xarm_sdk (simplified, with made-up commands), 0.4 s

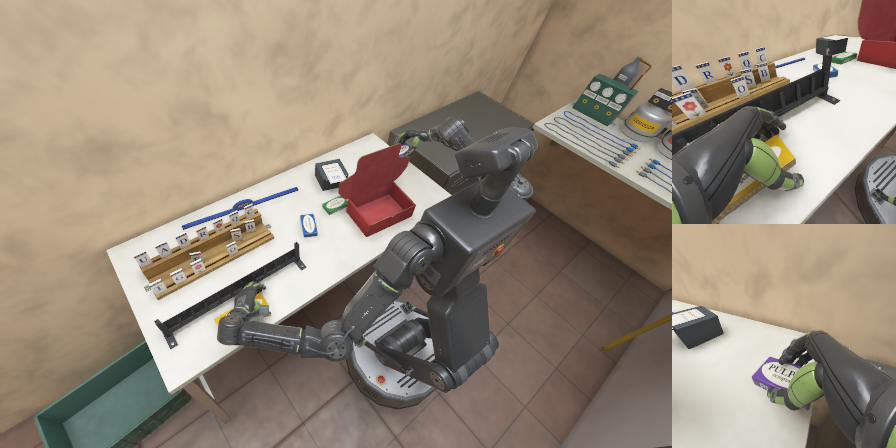R 608 -329 87, 4 61 -79, 97 15 17, 44, tips 17 16 125, 21 69 124, 4 81 126, -12 77 122, -28 74 109. L 282 554 22, 0 -52 -86, -96 24 -15, 77, tips 15 -1 124, 21 -93 126, 4 -93 125, -12 -94 122, -28 -95 107. Base. Camera -223 704 1087, 48 -40 -78, -56 -83 8
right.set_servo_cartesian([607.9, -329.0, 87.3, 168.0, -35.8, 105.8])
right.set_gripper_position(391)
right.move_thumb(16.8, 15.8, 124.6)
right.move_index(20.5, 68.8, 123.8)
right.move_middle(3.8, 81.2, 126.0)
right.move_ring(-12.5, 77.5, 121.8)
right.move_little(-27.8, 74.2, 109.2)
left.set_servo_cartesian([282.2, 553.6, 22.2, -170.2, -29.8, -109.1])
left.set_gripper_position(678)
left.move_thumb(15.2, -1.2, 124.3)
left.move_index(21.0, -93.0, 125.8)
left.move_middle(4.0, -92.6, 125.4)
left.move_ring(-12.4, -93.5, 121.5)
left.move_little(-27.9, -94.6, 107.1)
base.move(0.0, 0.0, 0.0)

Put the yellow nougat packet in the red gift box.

right.set_servo_cartesian([607.7, -328.9, 87.9, 168.0, -35.7, 105.7])
right.set_gripper_position(259)
right.move_thumb(12.8, 31.8, 121.6)
right.move_middle(4.4, 69.3, 123.9)
right.move_ring(-12.3, 74.0, 121.2)
right.move_little(-27.7, 74.2, 109.2)
left.set_servo_cartesian([284.0, 583.5, 22.1, -171.6, -25.6, -98.7])
left.move_thumb(15.4, -1.2, 124.3)
left.move_index(20.9, -93.2, 125.8)
left.move_middle(4.0, -92.8, 125.4)
left.move_ring(-12.4, -93.3, 121.6)
left.move_little(-27.9, -94.9, 107.7)
